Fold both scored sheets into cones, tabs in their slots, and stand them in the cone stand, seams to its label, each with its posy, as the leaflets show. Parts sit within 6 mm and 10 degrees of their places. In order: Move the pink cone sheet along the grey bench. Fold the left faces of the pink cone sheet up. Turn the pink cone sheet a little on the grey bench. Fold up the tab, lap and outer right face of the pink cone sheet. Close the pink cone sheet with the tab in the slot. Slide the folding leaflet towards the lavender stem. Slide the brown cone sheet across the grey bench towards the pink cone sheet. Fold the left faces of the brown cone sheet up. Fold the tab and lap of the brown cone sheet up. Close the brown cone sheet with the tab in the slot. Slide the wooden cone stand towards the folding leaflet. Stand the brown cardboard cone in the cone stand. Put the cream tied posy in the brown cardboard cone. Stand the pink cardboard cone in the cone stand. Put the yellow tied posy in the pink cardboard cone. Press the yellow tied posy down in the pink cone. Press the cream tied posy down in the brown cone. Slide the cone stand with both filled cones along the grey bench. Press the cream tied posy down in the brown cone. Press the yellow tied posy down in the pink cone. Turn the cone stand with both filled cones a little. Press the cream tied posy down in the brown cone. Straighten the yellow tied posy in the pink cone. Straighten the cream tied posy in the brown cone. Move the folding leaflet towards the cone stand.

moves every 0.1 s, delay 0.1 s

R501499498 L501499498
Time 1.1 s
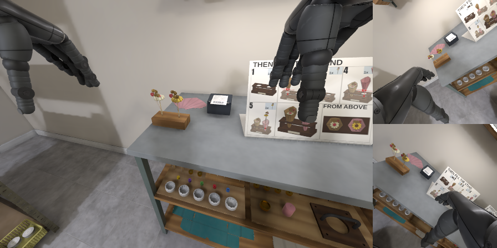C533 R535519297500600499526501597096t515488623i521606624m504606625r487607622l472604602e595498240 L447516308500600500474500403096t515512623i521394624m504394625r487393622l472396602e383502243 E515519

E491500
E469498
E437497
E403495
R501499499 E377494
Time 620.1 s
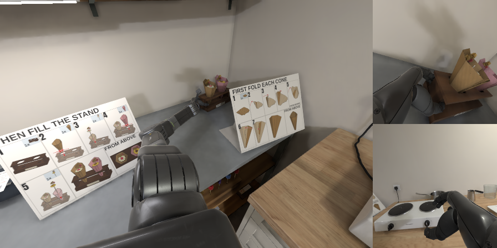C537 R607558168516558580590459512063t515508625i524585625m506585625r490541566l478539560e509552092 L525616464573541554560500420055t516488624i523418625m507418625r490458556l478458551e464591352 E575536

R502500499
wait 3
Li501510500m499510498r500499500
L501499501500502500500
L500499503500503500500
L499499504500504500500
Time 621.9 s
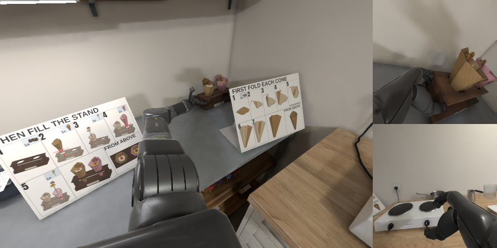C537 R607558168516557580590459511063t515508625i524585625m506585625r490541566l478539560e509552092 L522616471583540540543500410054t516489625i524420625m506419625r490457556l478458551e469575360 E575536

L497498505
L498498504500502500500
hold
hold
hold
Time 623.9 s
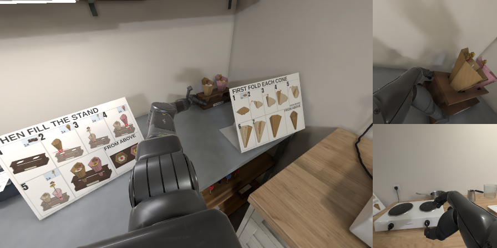C537 R607558167516558580590459512063t515508625i524585625m506585625r490541566l478539560e509552092 L521616472584541536540500408096t516513623i524394624m506394625r490459563l478460557e473573361 E575536

Lr500500502l501500502
Lr500500502
hold
Lr500501501l500500501
Lr500501501l500501501
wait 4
Le502494501
hold
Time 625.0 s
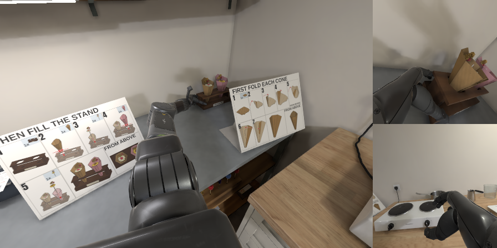C537 R607558167516558580590459512063t515508625i524585625m506585625r490541566l478539560e509552092 L521616472584541536539500408096t516513623i524394624m506394625r490460566l478461560e473572361 E575536

hold
Le503494501
hold
hold
Le503495501
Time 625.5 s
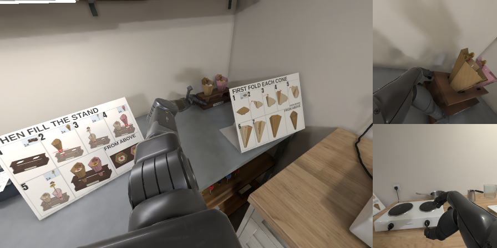C537 R607558167516558580590459512063t515508625i524585625m506585625r490541566l478539560e509552092 L521616472584541536540500408096t516513623i524394624m506394625r490460566l478461560e474570362 E575536

hold
hold
Le503496501
hold
hold
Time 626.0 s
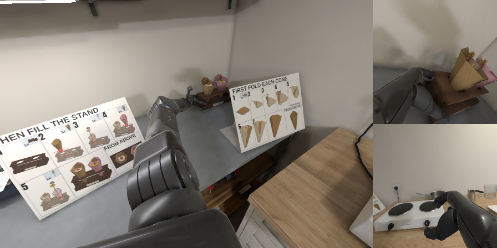C537 R607558167516558580590459512063t515508625i524585625m506585625r490541566l478539560e509552092 L521616472584540536540500408096t516513623i524394624m506394625r490460566l478461560e476568362 E575536

L501499499e503496501
Le504495501
hold
hold
Le503497501
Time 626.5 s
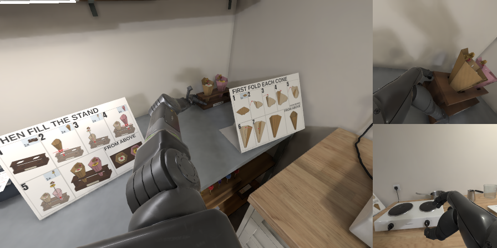C537 R607558167516558580590459512063t515508625i524585625m506585625r490541566l478539560e509552092 L521616472584541536540500408096t516513623i524394624m506394625r490460566l478461560e477567363 E575536

hold
Le504496501
hold
Le505497501
hold
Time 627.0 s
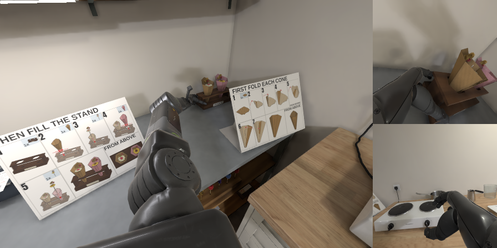C537 R607558167516558580590459512063t515508625i524585625m506585625r490541566l478539560e509552092 L521616472584541536540500408096t516513623i524394624m506394625r490460566l478461560e479565363 E575536

Le505497501
hold
Le506497501
L497498498
L492495495
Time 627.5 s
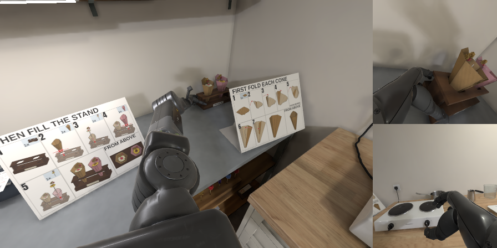C537 R607559167516558580590459512063t515508625i524585625m506585625r490541566l478539560e509552092 L521616472584541536539500408096t516513623i524394624m506394625r490460566l478461560e481564363 E575536

L483492490
L478486486
L480478484500500502500e446489486
L485469484501501505500e443496483
L492466486503503509500
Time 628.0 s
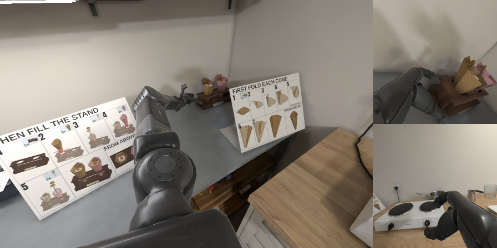C537 R607558167516558580590459512063t515508625i524585625m506585625r490541566l478539560e509552092 L511608466583543537540502408096t516513623i524394624m506394625r490460566l478461560e459557359 E575536

Re500500499 L497470490504503513500e465516483
L500476492504503515500e477519488
L499475493505503516500
L498473492506503518500
L499472492506503518500
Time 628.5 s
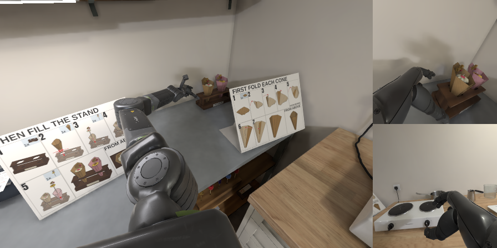C537 R608558168516558580590459512063t515508625i524585625m506585625r490541566l478539560e510552092 L509595462571560537532519407096t516513623i524394624m506394625r490460566l478461560e447562353 E575536

L501471493505503518500
L506472495505504518500
L511474497505504518500
L518479501505503518500
L524484504505503518500
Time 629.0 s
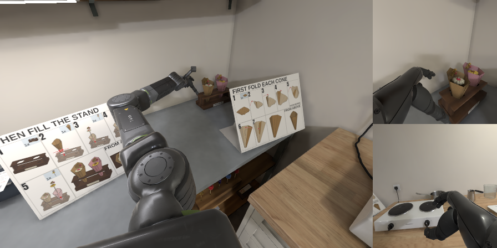C537 R608558168516558580590459512063t515508625i524585625m506585625r490541566l478539560e510552092 L511583461551576540519535408096t516513623i524394624m506394625r490460566l478461560e448558354 E575536

L528489506506503518500
L528493507506503518500
L528495508505503518500
L528496508505503518500
L528497508505503518500
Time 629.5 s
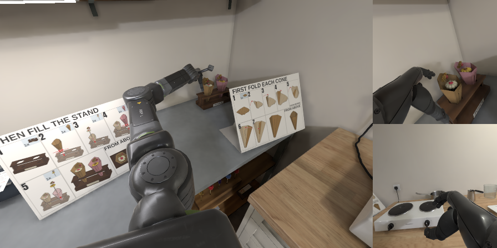C537 R607558167516558580590459512063t515508625i524585625m506585625r490541566l478539560e510552092 L523580465528585545500547412096t516513623i524394624m506394625r490460566l478461560e461555360 E575536

L528497507506503517500
L525497507505503515500
L520497505504502513500
L511498503
L505498500
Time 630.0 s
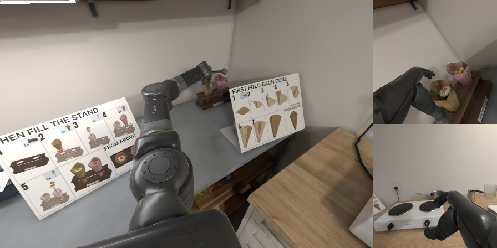C537 R607558167516558580590459512063t515508625i524585625m506585625r490541566l478539560e509552092 L533579468510586550485551416096t516513623i524394624m506394625r490460566l478461560e473555363 E575536

L501499499501500500500
L501499499
hold
L502506499500499500500
L504518499500498500500
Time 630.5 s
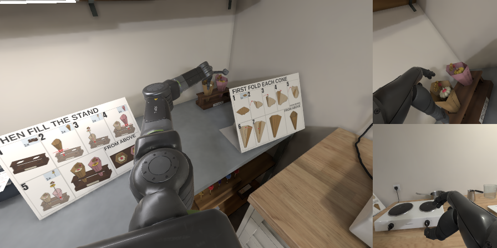C537 R607558167516558580590459512063t515508625i524585625m506585625r490541566l478539560e509552092 L533580468510585551485552416096t516513623i524394624m506394625r490460566l478461560e473555363 E575536

L504526499500498501500
L503526499
L501522499
L501519499
L501515499
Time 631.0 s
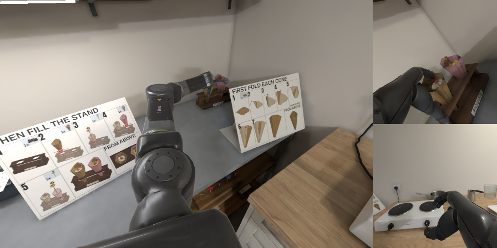C537 R607558167516558580590459512063t515508625i524585625m506585625r490541566l478539560e509552092 L533592468508585551486552416096t516513623i524394624m506394625r490460566l478461560e475556363 E575536

L501512499
L501507499500501500500
L499503499500502500500
L498499499500503500500
L497499499500503500500
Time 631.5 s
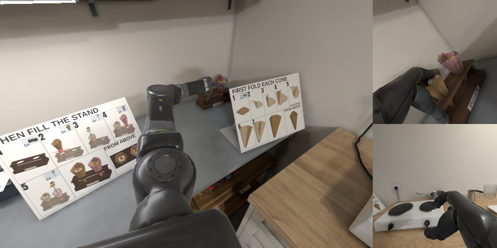C537 R607558167516558580590459512063t515508625i524585625m506585625r490541566l478539560e509552092 L533596468510585551485552416096t516513623i524394624m506393625r490460566l478461560e474556363 E575536

L497499499500503500500
L497499499500504500500
L498499499500504500500m500501500
L498499499500504500500
L498500499500503500500
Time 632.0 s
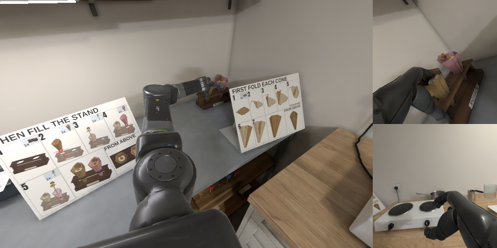C537 R607558167516558580590459512063t515508625i524585625m506585625r490541566l478539560e509552092 L531596467513585551479552417096t516513623i524394624m506393625r490460566l478461560e471556362 E575536

L497499499500503500500
L497499499500504500500
L498499499500504500500m500501500
L498500499500503500500
L497500499499503500500
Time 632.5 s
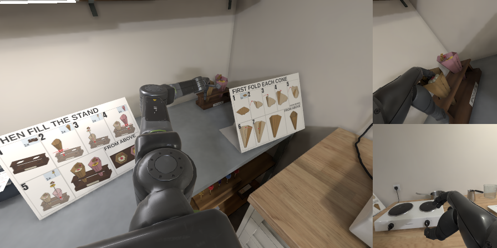C537 R607558167516558580590459512063t515508625i524585625m506585625r490541566l478539560e509552092 L530596467516585550475552419096t516513623i524394624m506393625r490460566l478461560e468555362 E575536

L498499499500503500500
hold
L502498499m501501501
L501496500
L501490499
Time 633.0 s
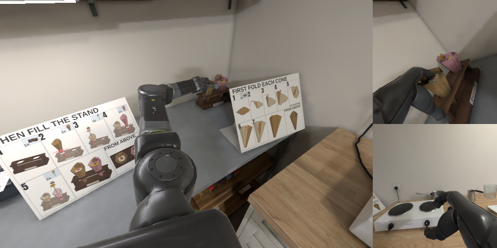C537 R607558167516558580590459512063t515508625i524585625m506585625r490541566l478539560e509552092 L529596467518585549472552419096t516513623i524394624m507394626r490460566l478461560e467555362 E575536

L501485499
L501479499m499500500
L501475499499500501500
L501474499
L502475499500500500500
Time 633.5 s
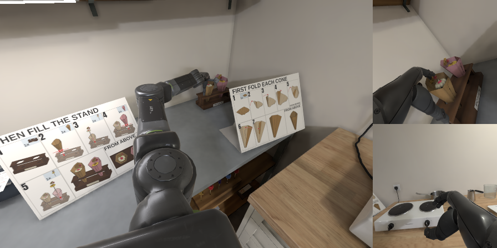C537 R607558167516558580590459512063t515508625i524585625m506585625r490541566l478539560e509552092 L529586467517586548472551419096t516513623i524394624m506394626r490460566l478461560e466554361 E575536

L501482500
L501490500
hold
hold
L503501499500499500500
L507509500500495500500
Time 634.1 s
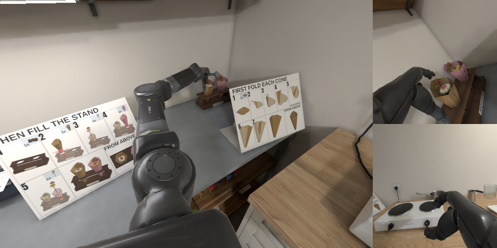C537 R607558167516558580590459512063t515508625i524585625m506585625r490541566l478539560e509552092 L528581467517586549472552419096t516513623i524394624m506394626r490460566l478461560e466554361 E575536

L512518500500491500500
L515523501500488501500
L514523501500488501500
L509520500500492500500
L504517500
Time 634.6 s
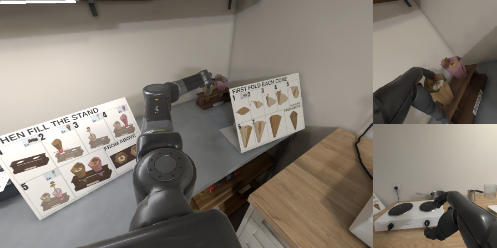C537 R607558167516558580590459512063t515508625i524585625m506585625r490541566l478539560e509552092 L533591468509586551486551415096t516513623i524394624m506394626r490460566l478461560e474556363 E575536

L501513500
L501510499
L500505499500502500500
L498501499500503500500
L497500499500503501500m500501500
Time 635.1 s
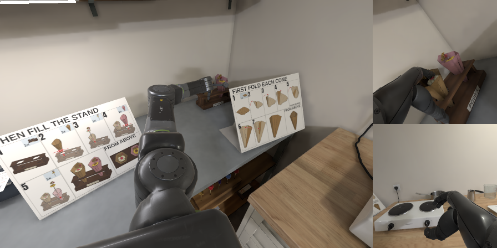C537 R607558167516558580590459512063t515508625i524585625m506585625r490541566l478539560e509552092 L533596468509586551486552416096t516513623i524394624m506392625r490460566l478461560e474557363 E575536

L497500499500503501500
L498500499500504500500m500502500
L498500499500504500500
L498500499500504500500m500503500
L498500499500503500500
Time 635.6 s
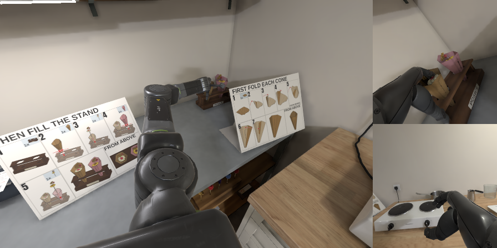C537 R607558167516558580590459512063t515508625i524585625m506585625r490541566l478539560e509552092 L532596467512585551481552417096t516513623i524394624m506392625r490460566l478461560e471556363 E575536

L497500500500503500500
L497500500499504500500m501503501
L497500499499504500500
L498500499500503500500
L498500499500503500500
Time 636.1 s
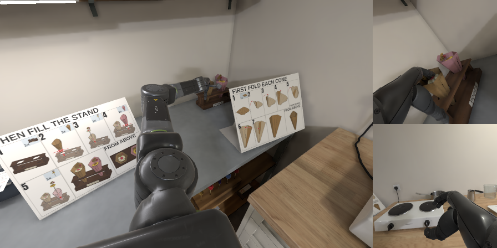C537 R607558167516558580590459512063t515508625i524585625m506585625r490541566l478539560e509552092 L530596467516585550475552418096t516513623i524394624m507393625r490460566l478461560e469555362 E575536

L498500499500503500500
Lm500504501
L500500499499501500500
L501498500
L501495500
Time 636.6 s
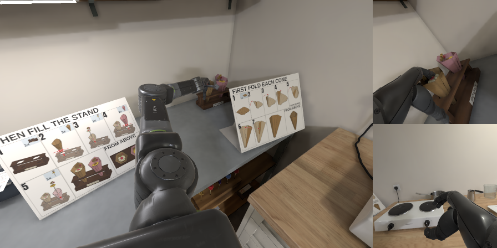C537 R607558168516558580590459512063t515508625i524585625m506585625r490541566l478539560e509552092 L529596467518585549473552419096t516513623i524394624m507393625r490460566l478461560e468555362 E575536

L502489499m499503501
L502483499
L501477499m500498500
L501474499m500497499
L501473499e497501499
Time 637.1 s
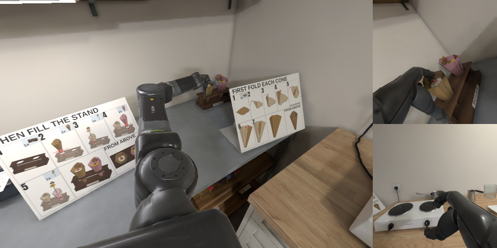C537 R607558167516558580590459512063t515508625i524585625m506585625r490541566l478539560e509552092 L529589467517586549473552419096t516513623i524394624m506396626r490460566l478461560e466554361 E575536

L501477500e498502500
L501485500e499501500
Le499500500
hold
hold
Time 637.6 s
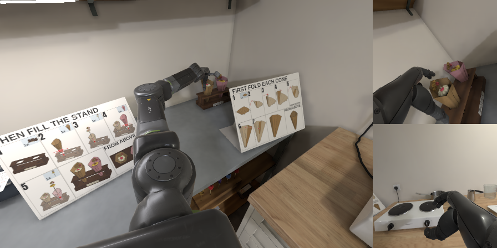C537 R607558167516558580590459512063t515508625i524585625m506585625r490541566l478539560e509552092 L529581467517586549473552419096t516513623i524394624m506394625r490460566l478461560e466554361 E575536

hold
L499499499 B500500499
L494499500 B501500496
L486499500500498501500 B502501493
L480499500500497501500 B502501489
L473499501500497500500 B503501485
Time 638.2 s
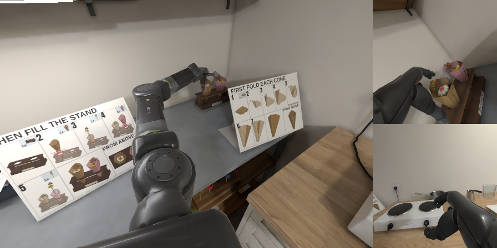C537 R607558167516558580590459512063t515508625i524585625m506585625r490541566l478539560e509552092 L524581467516586549474552419096t516513623i524394624m506394625r490460566l478461560e464554361 E575536

L467499501500497500500 B503501483
L464499500500496500500e478502491 B504501481
L461499499500496500500e478502491 B504501480
L460499498500495500500 B504501479
L460500498500495501500 B504501479
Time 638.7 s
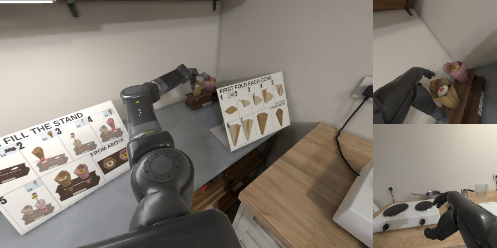C537 R607558167516558580590459512063t515508625i524585625m506585625r490541566l478539560e509552092 L506581468513586550479552417096t516513623i524394624m506394625r490460566l478461560e454554357 E575536

L463498497500496500500 B504501479
L466499497500496500500 B504501482
L470499497500497500500 B503501485
L476499497500497500500 B503501487
L483499497 B502500490
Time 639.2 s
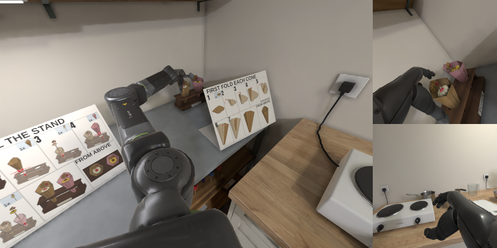C537 R607558167516558580590459512063t515508625i524585625m506585625r490541566l478539560e509552092 L488581467510585551485552416096t516513623i524394624m506394625r490460566l478461560e445553352 E575536

L491499498 B501500495
L496498498
hold
hold
hold
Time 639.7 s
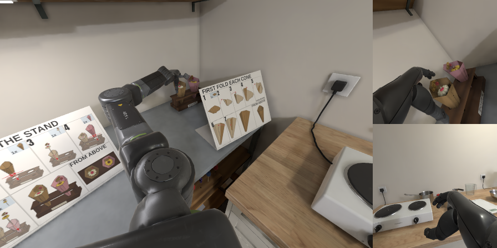C537 R607558167516558580590459512063t515508625i524585625m506585625r490541566l478539560e510552092 L484581467509585551486552416096t516513623i524394624m506394625r490460566l478461560e443552351 E575536

R502501499 L501498499
R502504499e499504500 Le499502499
R502509499e499509501 Le500506499
R502515500e499514501 Le502510499
R502517500e499518502 Le502513499
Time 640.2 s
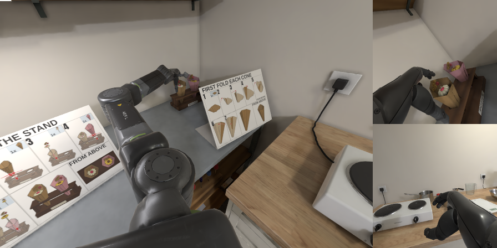C537 R606558167516558580590459512063t515508625i524585625m506585625r490541566l478539560e509552092 L482578466509585551486552416096t516513623i524394624m506394625r490460566l478461560e442551350 E575536

R502516499e498519502 Le502513499
R501514499e498518502 Le502512499
R500510499e497515501 L501499500
R500505499
hold
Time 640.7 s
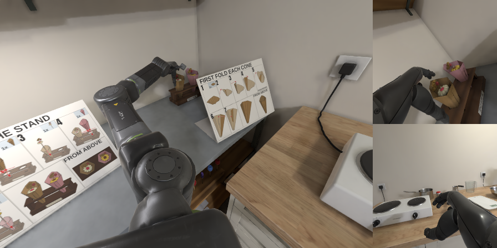C538 R603557166516558580590459512063t515508625i524585625m506585625r490541566l478539560e504553092 L479571465509586551486552416096t516513623i524394624m506394625r490460566l478461560e439549349 E575536

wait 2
L502499499
hold
L503498500
L507497503
L514495508
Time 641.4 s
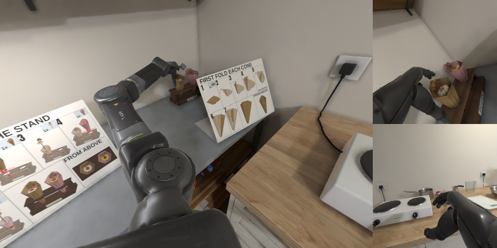C538 R603558166516558580590459512063t515508625i524585625m506585625r490541566l478539560e505553092 L479571466509585551486552416096t516513623i524394624m506394625r490460566l478461560e440549350 E575536

L523492513500499501500
L530491518500497501500
L536494522500496501500
L538497525501496500500
L535501523501497501500
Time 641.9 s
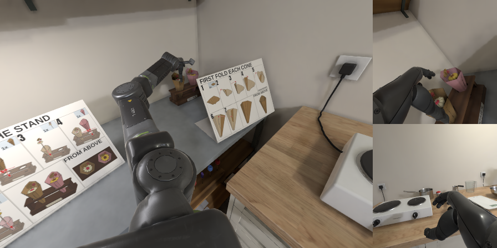C538 R603558166516558580590459512063t515508625i524585625m506585625r490541566l478539560e505553092 L493568474507586551489551415096t516513623i524394624m506394625r490460566l478461560e458551359 E575536

L529503520501497501500
L523503515
L517502511
L509500505
L504499501500499500500
